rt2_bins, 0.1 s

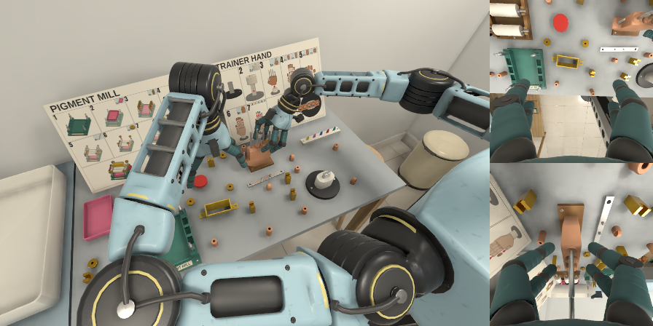R 527 140 104, 1 50 -87, -100 2 0, 45, tips 19 -31 131, 19 31 131, -19 31 131, -19 -31 131. L 400 340 236, 0 0 -100, 0 -100 0, 112, tips 19 66 131, 19 -66 131, -19 -66 131, -19 66 131. Base. Camera 60 401 676, 57 -23 -79, -41 -91 -3

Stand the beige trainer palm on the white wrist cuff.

0 128 128 124 128 128 128 151 128 128 128 128 128 128 128 128 128 128 128 128 128 128 128 128 128 128 0 128 128 128 128 128 128 128 128 128 128 128 128 128 128 128
